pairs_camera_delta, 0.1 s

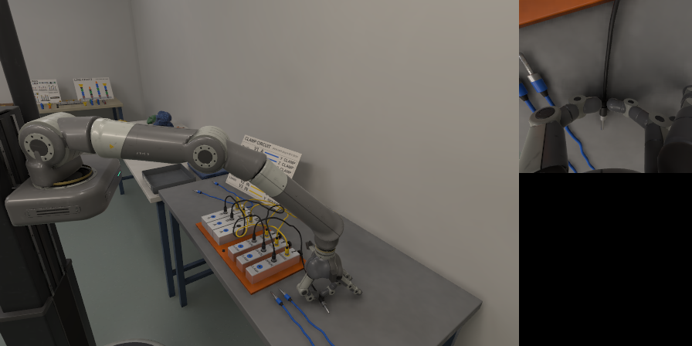R 196 400 955, 1 91 42, 96 -13 26, 7, tips 0 -18 158, 30 125 156, 0 12 160, -30 123 159. Base. Camera 1619, 3 -91 -41

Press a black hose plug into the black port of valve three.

position x=+0 y=+0 z=+0 grip=-7 thumb thumb_x=+0 thumb_y=+4 thumb_z=+0 middle middle_x=+0 middle_y=-5 middle_z=+0 ring ring_x=+0 ring_y=+2 ring_z=-1 | base forward=+0 left=+0 turn_left=+0.0
